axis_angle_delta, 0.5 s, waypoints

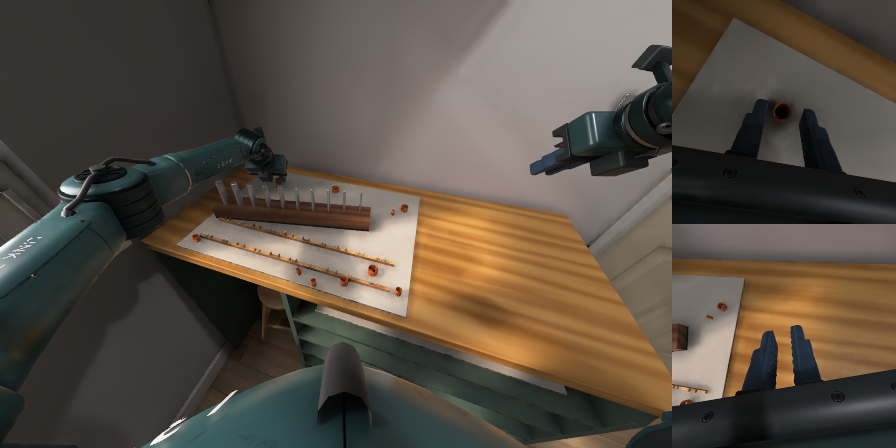R 473 -349 232, 64 0 -76, 0 -100 0, 15. L 765 215 33, 61 -3 -79, -4 -100 1, 33. Base. Head 1 42. Camera 113 2 417, 74 2 -67, 3 -100 0

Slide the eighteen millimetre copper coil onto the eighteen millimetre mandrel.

right position: 0.0 0.0 0.0
left position: 0.5 0.0 -0.9; rotation: 0.20 -0.18 0.96 0.5
base: 0.0 0.0 0.0
